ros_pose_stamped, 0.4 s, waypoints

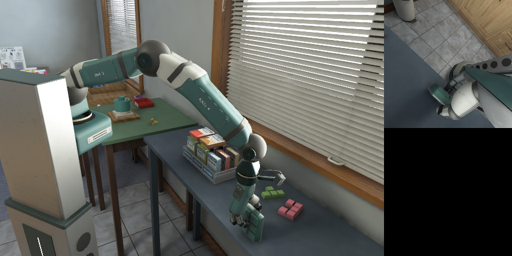R 97 -627 73, 48 -32 -82, -64 51 -57, 34, tips 15 23 125, 21 72 125, 4 72 125. Base. Camera -582 -727 643, 84 37 -39, 41 -91 2
pose: {position: {x: 0.0970, y: -0.6271, z: 0.0734}, orientation: {x: -0.421, y: 0.856, z: -0.259, w: 0.153}}
gripper: {position: 0.0342}
thumb: {thumb_x: 0.0153, thumb_y: 0.0229, thumb_z: 0.1246}
index: {index_x: 0.0210, index_y: 0.0719, index_z: 0.1252}
middle: {middle_x: 0.0043, middle_y: 0.0721, middle_z: 0.1249}
base: {forward: 0.0000, left: 0.0000, turn_left: 0.000}

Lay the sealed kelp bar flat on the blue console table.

pose: {position: {x: 0.0970, y: -0.6272, z: 0.0733}, orientation: {x: -0.421, y: 0.856, z: -0.260, w: 0.153}}
gripper: {position: 0.0119}
thumb: {thumb_x: 0.0164, thumb_y: 0.0430, thumb_z: 0.1187}
index: {index_x: 0.0210, index_y: 0.0594, index_z: 0.1223}
middle: {middle_x: 0.0043, middle_y: 0.0659, middle_z: 0.1232}
